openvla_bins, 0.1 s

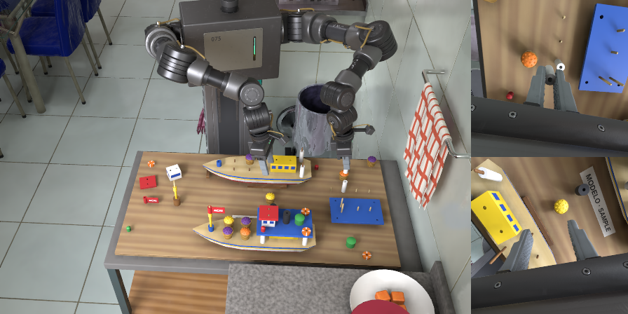R 108 29 1642, 21 74 64, -32 67 -67, 51. L 381 24 1691, 22 72 65, -19 69 -70, 13. Base. Camera 1328, -1 -72 -70

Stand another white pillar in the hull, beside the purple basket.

120 138 121 128 133 133 113 115 122 128 128 139 138 0 128 128 128
